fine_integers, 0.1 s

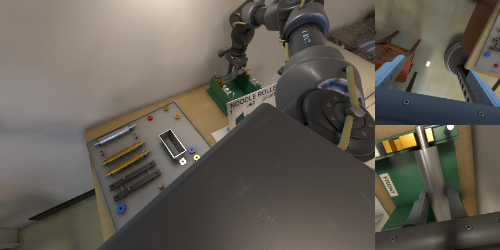R 462 -688 121, -1 0 -100, 96 -28 -1, 31. L 420 400 396, 0 0 -100, -17 -98 0, 110. Base. Head -42 56. Camera 103 -48 671, 42 -37 -83, -67 -74 0
46196,-68767,12096,-25146,-18797,131,3110,42000,39967,39638,31280,-2730,6,11000,0,0,0,-7330,9774

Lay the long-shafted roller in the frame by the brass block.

46149,-68739,12075,-25157,-18798,135,4328,42006,39987,39615,31276,-2730,3,11000,1,0,-1,-7322,9774
